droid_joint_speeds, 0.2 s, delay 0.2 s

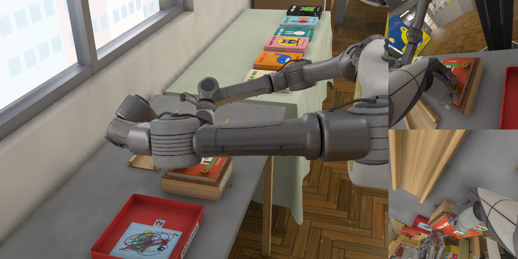R joints 42 51 -50 74 -57 68 -79, 624 -136 68, -1 100 2, -14 2 -99, 0, tips 18 44 132, 19 57 133, 7 48 68, -11 46 60. L joints 83 35 -93 64 -42 73 79, 606 16 86, 0 -1 -100, 67 74 -1, 13, tips 16 -35 134, 27 -66 135, 6 -63 134, -11 -45 63. Torso joints 651. Base. Camera 138 1069 816, 32 -82 -47, -94 -34 -5

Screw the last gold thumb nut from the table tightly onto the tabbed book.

[0.00, 0.00, 0.00, 0.00, 0.00, 0.00, 0.00, 1.00, 0.000, 0.000, 0.000, 0.000, 0.000, 0.000, 0.000, 0.000, 0.000, 0.000, 0.000, 0.000, 0.25, -0.53, -0.27, -0.57, -0.52, 0.90, -1.78, 1.00, -0.003, 0.018, 0.010, 0.001, -0.006, 0.001, 0.000, -0.006, 0.005, 0.000, -0.004, -0.005, 0.000, 0.000, 0.000, 0.00]
